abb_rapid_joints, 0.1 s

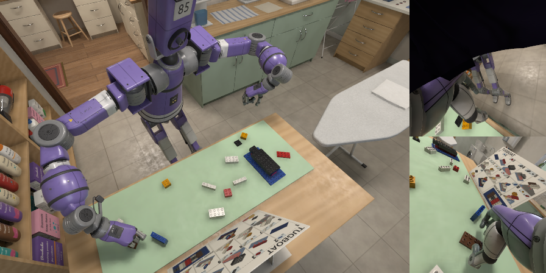R joints 96 94 -96 82 132 -45 -67, 400 -521 905, 0 0 -100, 84 54 0, 27, tips 16 18 106, 16 76 107, 6 44 74, -10 40 66. L joints 94 73 -71 111 121 -101 -101, 330 282 1001, 0 0 -100, 79 61 0, 29, tips 16 -16 124, 15 -77 126, 7 -43 74, -10 -40 66. Torso joints 452. Base. Camera 733 -429 1729, -45 42 -79, 71 71 -3
T_ROB_R: MoveAbsJ [96.1,93.6,-96.1,82.4,131.7,-44.9,-66.6], vmax, fine, tool0;
T_ROB_R: g_MoveTo 26.6;
T_ROB_R: Set_thumb [16.3,18.2,106.2];
T_ROB_R: Set_index [16.4,75.7,107.2];
T_ROB_R: Set_middle [6.4,43.8,74.2];
T_ROB_R: Set_ring [-9.8,40.3,66.2];
T_ROB_L: MoveAbsJ [94.4,72.9,-71.3,110.6,121.1,-101.0,-101.1], vmax, fine, tool0;
T_ROB_L: g_MoveTo 29.4;
T_ROB_L: Set_thumb [15.6,-16.0,124.4];
T_ROB_L: Set_index [15.2,-77.5,125.7];
T_ROB_L: Set_middle [6.7,-43.3,73.6];
T_ROB_L: Set_ring [-10.2,-40.3,65.7];
Set_torso [451.7];
Set_base [0.0,0.0,0.0];

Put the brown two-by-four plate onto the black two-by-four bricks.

T_ROB_R: MoveAbsJ [95.6,93.1,-96.8,81.8,132.8,-44.2,-67.8], vmax, fine, tool0;
T_ROB_R: g_MoveTo 26.9;
T_ROB_R: Set_thumb [16.1,17.5,106.6];
T_ROB_R: Set_index [16.3,75.9,107.3];
T_ROB_R: Set_middle [6.4,43.8,74.8];
T_ROB_R: Set_ring [-9.8,40.2,66.7];
T_ROB_L: MoveAbsJ [94.4,72.8,-71.3,110.5,121.1,-101.0,-101.0], vmax, fine, tool0;
T_ROB_L: g_MoveTo 29.3;
T_ROB_L: Set_thumb [15.7,-15.3,124.4];
T_ROB_L: Set_index [15.2,-76.9,125.6];
T_ROB_L: Set_middle [6.7,-43.3,73.7];
T_ROB_L: Set_ring [-10.2,-40.3,65.8];
